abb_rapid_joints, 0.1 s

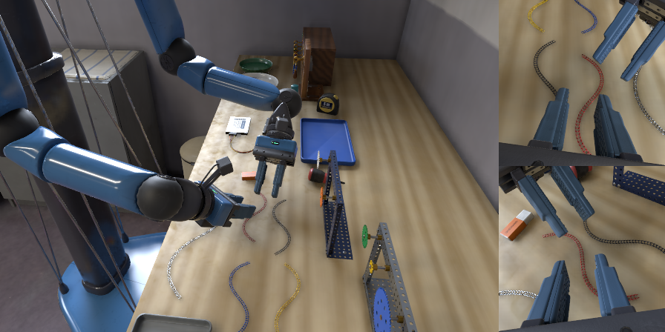R joints 4 -10 96 52 -66 103, 455 -82 51, 41 69 -60, 86 -51 0, 30. L joints -7 10 73 54 -80 89, 489 -14 52, 0 -80 -60, -100 -1 1, 30. Torso joints 746. Base. Camera 637 -598 566, -25 76 -60, 95 30 -1
T_ROB_R: MoveAbsJ [4.0,-10.4,96.0,51.5,-66.4,103.0], vmax, fine, tool0;
T_ROB_R: g_MoveTo 30.0;
T_ROB_L: MoveAbsJ [-7.1,10.1,73.2,53.7,-80.1,89.4], vmax, fine, tool0;
T_ROB_L: g_MoveTo 30.0;
Set_torso [746.2];
Set_base [0.0,0.0,0.0];

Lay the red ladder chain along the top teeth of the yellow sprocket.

T_ROB_R: MoveAbsJ [4.0,-10.4,95.8,51.5,-66.1,102.9], vmax, fine, tool0;
T_ROB_L: MoveAbsJ [-7.2,10.1,73.1,53.6,-79.7,89.4], vmax, fine, tool0;
Set_base [0.1,-0.1,0.0];
